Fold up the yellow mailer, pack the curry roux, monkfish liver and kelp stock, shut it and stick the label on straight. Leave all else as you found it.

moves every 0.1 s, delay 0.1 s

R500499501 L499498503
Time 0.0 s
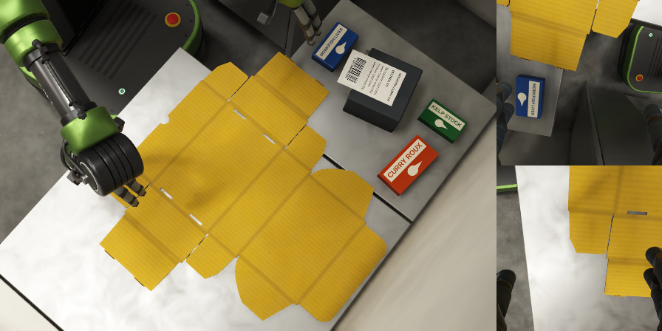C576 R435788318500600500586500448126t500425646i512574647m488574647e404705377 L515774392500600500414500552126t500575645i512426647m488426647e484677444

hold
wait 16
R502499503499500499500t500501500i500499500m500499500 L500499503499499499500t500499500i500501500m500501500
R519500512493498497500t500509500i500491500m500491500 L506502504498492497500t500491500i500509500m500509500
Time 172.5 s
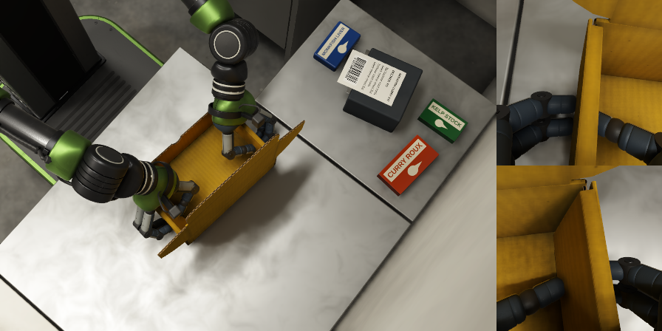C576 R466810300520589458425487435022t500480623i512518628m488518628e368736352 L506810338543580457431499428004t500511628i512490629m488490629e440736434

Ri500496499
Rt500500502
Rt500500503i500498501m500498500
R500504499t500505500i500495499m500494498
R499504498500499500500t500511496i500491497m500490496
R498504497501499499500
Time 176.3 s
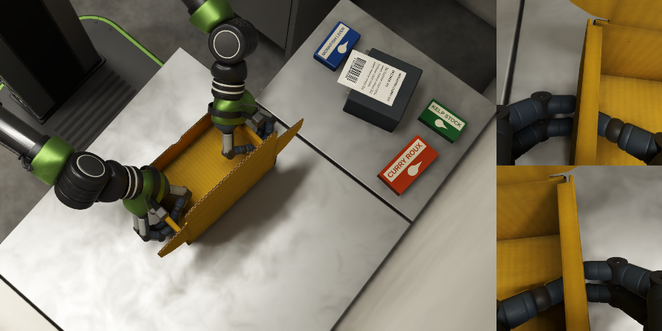C576 R465811299536583458427497431004t500488625i512509628m488509629e365736354 L506810338543580458431499428004t500511628i512490629m488490630e440736433

R502504498499500499500t500499500i500501500m500501500 L500504501t500501500i500499500m500499500
R502499498 L500500500499500499500
R502496498t500498500i500502500m500502500 L500498500t500501500i500498500m500498500
R502493498t500497500i500503500m500503500 L500495500499500499500t500502500i500497500m500497500
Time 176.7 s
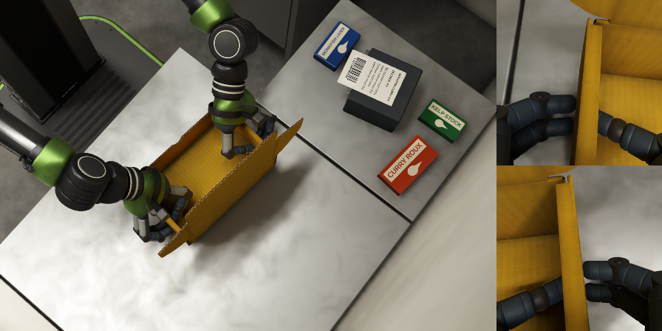C576 R465811299535584459427497431007t500487625i512511629m488511629e364737354 L506810339543580458431499428007t500513628i512489630m488489630e440736434

R501492499t500487502i500514501m500514501 L500493500t500513500i500487500m500487500
R499490501t500491503i500507501m500508501 L499490501t500507500i500494500m500495500
R496485504t500485503i500513501m500513501 L495485504t500512500i500489500m500489500
R494480507i500511501m500511501 L493480507t500511501i500488501m500489501
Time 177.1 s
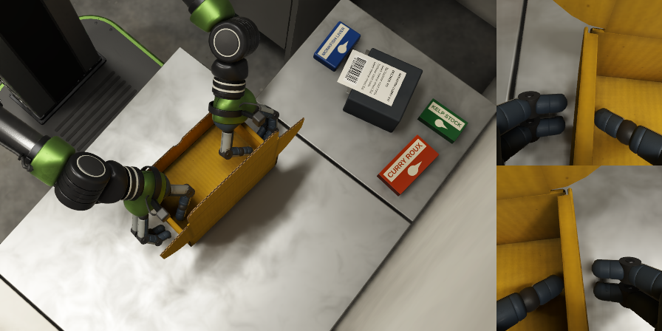C576 R466807298537583458427497431029t500475628i512521630m488521630e363736355 L506807339543580458431499428026t500523629i512480630m488480630e438736436

R493476509t500493501i500510501 L491476509
R491474510500500500500 L490473511m500493500
R488466512 L487465517t500502500i500497500
R482459514500499501500 L485457523501500500500
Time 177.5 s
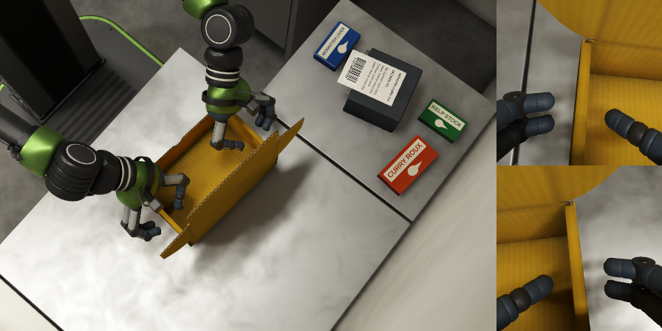C576 R463799301537583458427497431045t500468629i512530630m488530631e358736358 L503798342543580457431499428045t500532630i512470631m488470631e434736441

R474456513500495503500i500501500 L487456531504505500500
R465458510500491505500 L492461537509511499500
R456467504500484510500 L499470543514518499500
R450475499499478513500 L504478547518522498500
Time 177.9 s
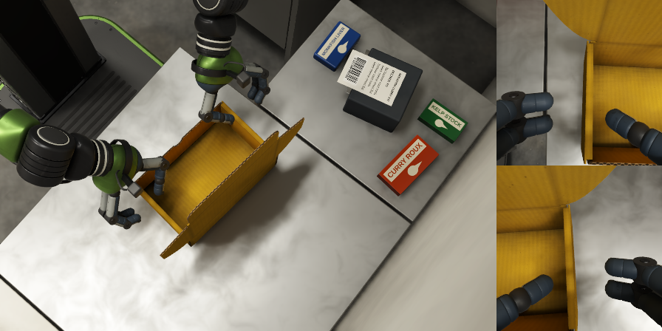C576 R455786305536584460432495427045t500468629i512531630m488530631e352735362 L499785351541582459426503433046t500532629i512469631m488469630e428736446

R446481495499474516500 L507483549520525499500
R446484494499474516500 L508486548520525499500
R461489496500481512500 L506490536515518500500
R478494498500489507500 L503494520509510500500
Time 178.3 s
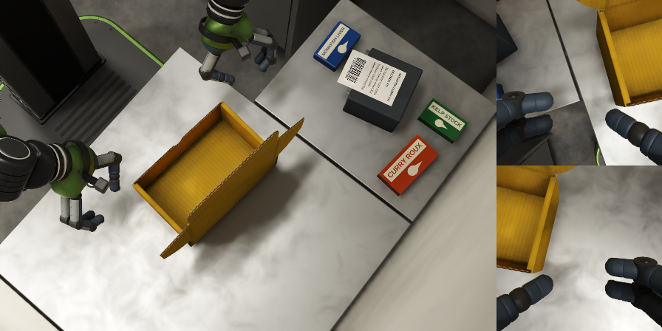C576 R438780303532589468456484412045t500468629i512531630m488530631e352735367 L501780367532589467411516457046t500532629i512469631m488469630e429736444

hold
L500500502
hold
hold
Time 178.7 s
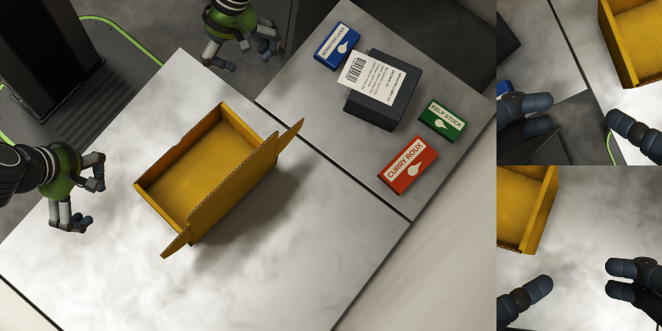C576 R434779302531590470463483409045t500468629i512531630m488530631e353735367 L501779370530591470409518463046t500532629i512469631m488469630e430736442

hold
R499500501
R498499501 L499500500
hold
R498499501
hold
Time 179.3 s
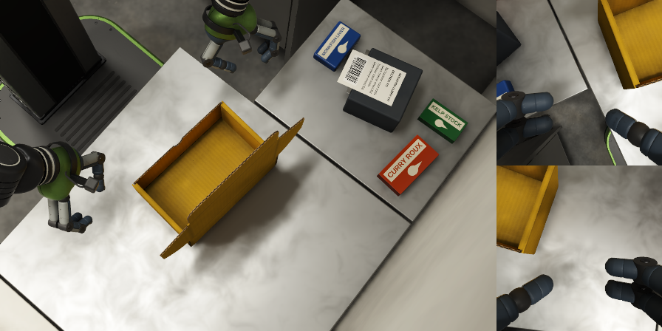C576 R434779303530590470463483409045t500468629i512531630m488530631e353735367 L501779370530591470409518463046t500532629i512469631m488469630e431736442

hold
Lt500502502i500498502m500498502
Lt500512510i500489510m500489510
R499500501 Lt500527516i500474516m500474516
Lt500535514i500468514m500468514
Lt500529507i500473507m500473507
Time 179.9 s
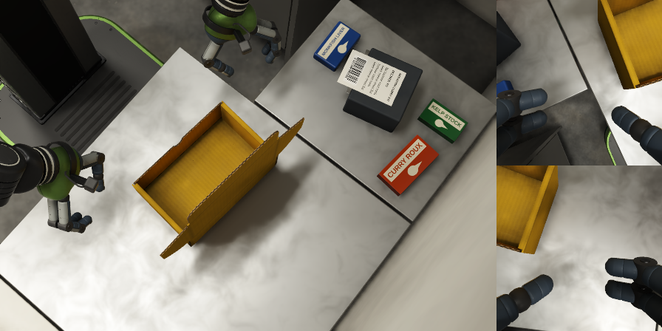C576 R434779303530590470463483409045t500468629i512531630m488530631e353735367 L501779370530591470409518463083t500551643i512451644m488451644e431736442

hold
Lt500508499i500490499m500490499
hold
hold
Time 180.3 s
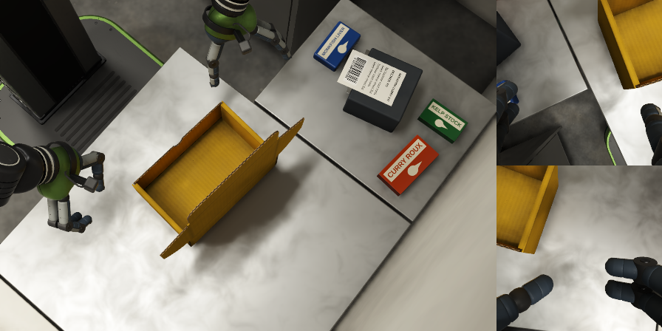C576 R434779303530590470463483409045t500468629i512531630m488530631e353735367 L501779370530591470409518463126t500574646i512428647m488428647e431736442

L520499509505490505500t500495500i500504500m500505500
L541499519510479511500
L558499526513470517500i500504500m500505500
L563500530513467520500t500496500i500504500m500505500
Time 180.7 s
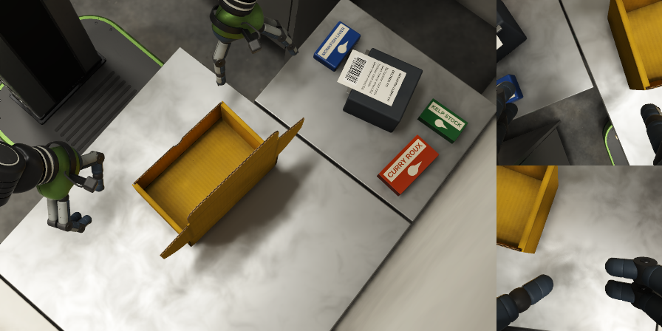C576 R434779303531590470463483409045t500468629i512531630m488530631e353735367 L509779373526594479413514452122t500570646i512430647m488432647e439736437

L564500531512467522500t500496500i500504500
L564500532510468521500i500504500
L563501532507476516500t500495501i500503501m500504501
L560506531504486509500t500499500i500501500m500500499
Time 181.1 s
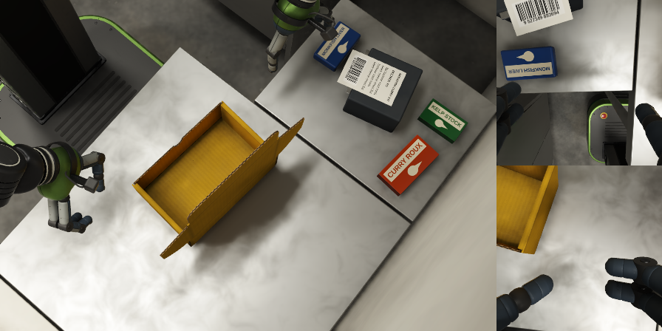C576 R434779303530590470463483409045t500468629i512531630m488530631e353735367 L529780384506600498434502424114t500566646i512435647m488436647e460733429

L550521526501494504500t500495501i500503501m500504501
L537535520t500501499i500500499m500498499
L520533512m500498500
hold
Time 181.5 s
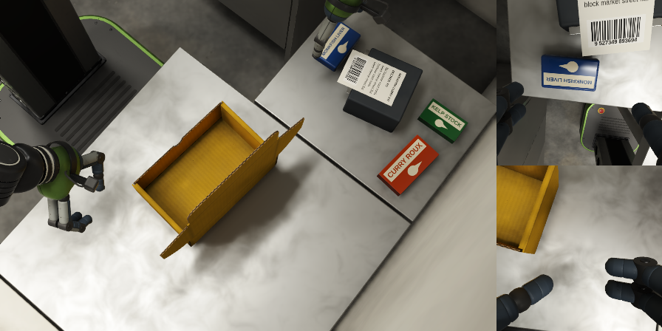C576 R434779303530590470463483409045t500468629i512531630m488530631e353735367 L545787393499600500441499419109t500564646i512437647m488437647e473728429

hold
hold
L499500500
hold
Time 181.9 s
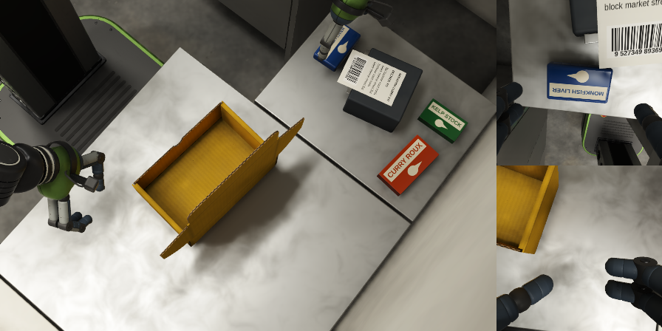C576 R434779303530590470463483409045t500468629i512531630m488530631e353735367 L546791394500600500441500419113t500565645i512436647m488435647e473728429

hold
hold
L499511501
L499522501
L499530501
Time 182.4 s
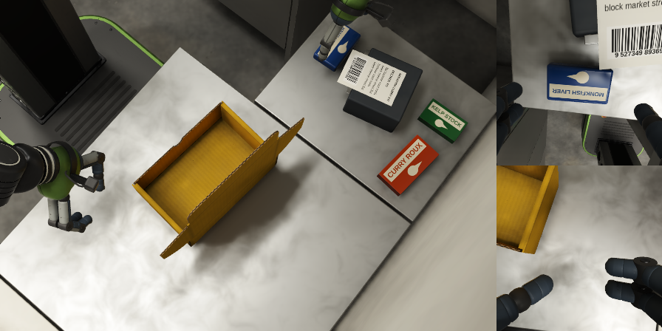C576 R434779303530590470463483409045t500468629i512531630m488530631e353735367 L547793394500600500441500419113t500565645i512436647m488435647e474728429

L499530501
L499527501
L499523500
L499520500
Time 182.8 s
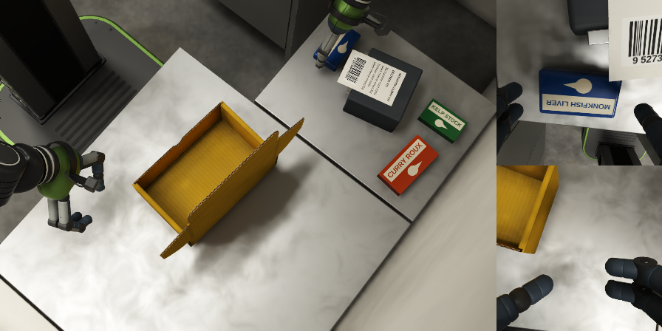C576 R434779303530590470463483409045t500468629i512531630m488530631e353735367 L547802394500600500441500419113t500565645i512436647m488435647e475727428

L499518500
L499512500
L499506501
hold
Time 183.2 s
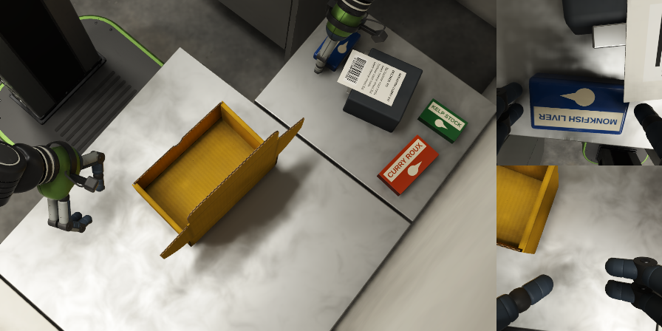C576 R434779303530590470463483409045t500468629i512531630m488530631e353735367 L547808394500600500441500419113t500565645i512436647m488435647e477726428

Lt500496500i500504500m500504500
L499499500t500495500i500505500
Lt500495500i500505500m500505500
Lt500495500i500505500m500504500
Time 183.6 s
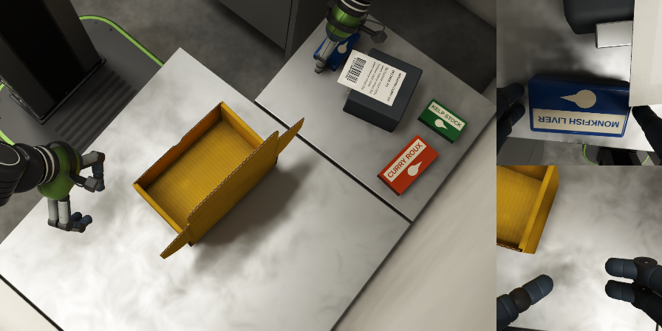C576 R434779303530590470463483409045t500468629i512531630m488530631e353735367 L547808394500600500441500419105t500561646i512440647m488439647e477727428

Lt500495500i500505500m500505500
Lt500495500i500505500m500505500
Lt500495500i500505500m500505500
Lt500495500i500505500m500505500
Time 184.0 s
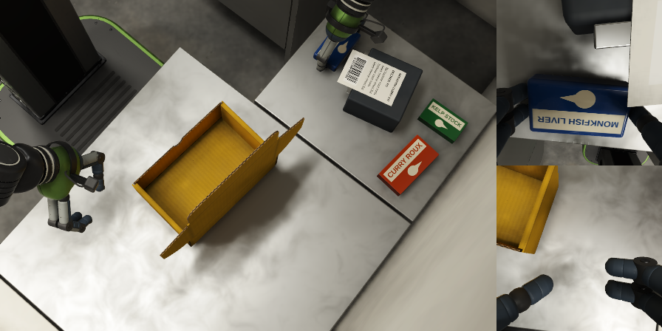C576 R434779303530590470463483409045t500468629i512531630m488530631e353735367 L547808394500600500441500419094t500556645i512445646m488445647e477727428

Lt500500501i500501500m500505500
Lt500498500i500502500m500501500
Lt500494501i500504501m500503501
Lt500489500i500507501m500505501
Li500508501m500507501
hold
Li500509500m500508500
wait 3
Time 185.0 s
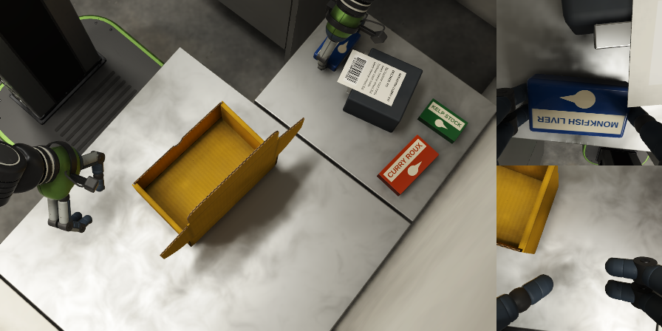C576 R434779303530590470463483409045t500468629i512531630m488530631e353735367 L547808394500600500441500419090t500554645i512447646m488446647e477727428

hold
L499498500
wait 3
L499477500
L498456500
L498438500
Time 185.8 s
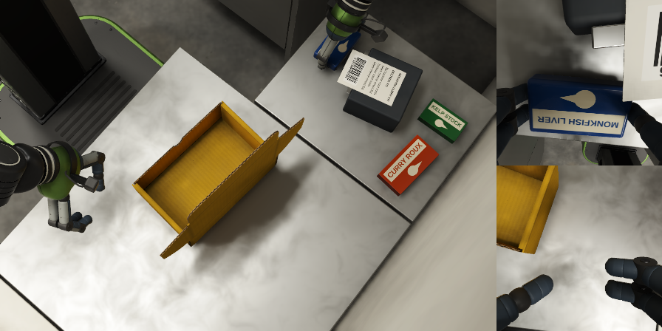C576 R434779303530590470463483409045t500468629i512531630m488530631e353735367 L547803394500600500441500419090t500554645i512447646m488446647e475727428

L494435499
L483442491
L468455483500501500500
L455471474501502500500
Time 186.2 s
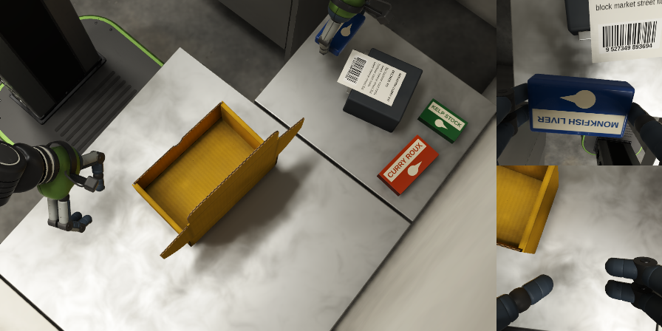C576 R434779303530590470463483409045t500468629i512531630m488530631e353735367 L543784391501600500441500419091t500554645i512447646m488446647e469730429

L446484469500503500500
L442492467500503500500
L441496466500503501500
L442497466500503501500
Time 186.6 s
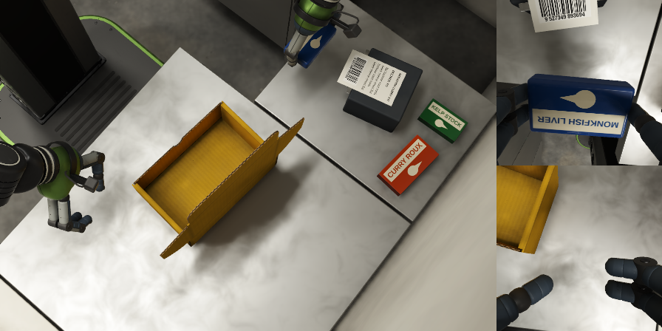C576 R434779303530590470463483409045t500468629i512531630m488530631e353735367 L527780382501600500439501421091t500554645i512447646m488446647e460733429

L442497466500503501500
L443498464499503500500
L444498463499503500500
L446499460499503500500
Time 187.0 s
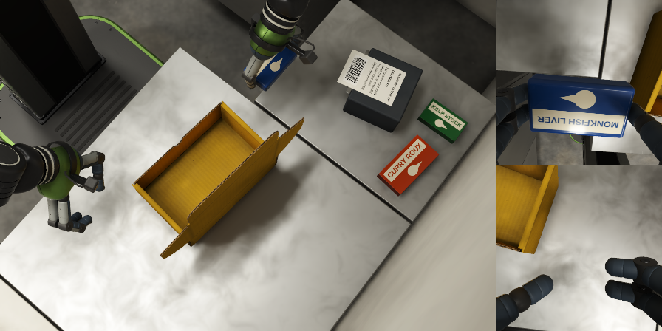C576 R434779303530590470463483409045t500468629i512531630m488530631e353735367 L509779370501600500436501423090t500554645i512447646m488446647e449735430

L448500457500503500500
L450501454500503501500
L453501452499503501500
L457502449499503501500
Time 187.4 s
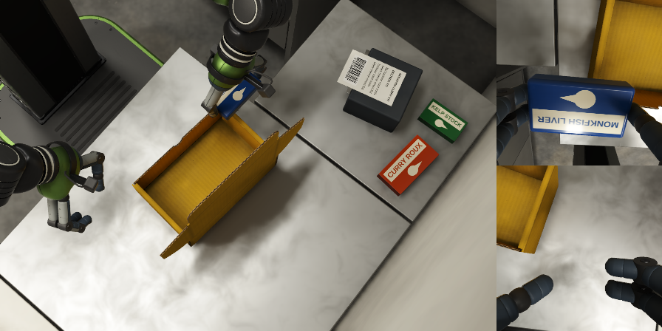C576 R434779303530590470463483409045t500468629i512531630m488530631e353735367 L490780353501600501433501426091t500554645i512447646m488446647e445735429

L459503447499503500500
L461504445499503500500
L464504447499503500500
L474503462
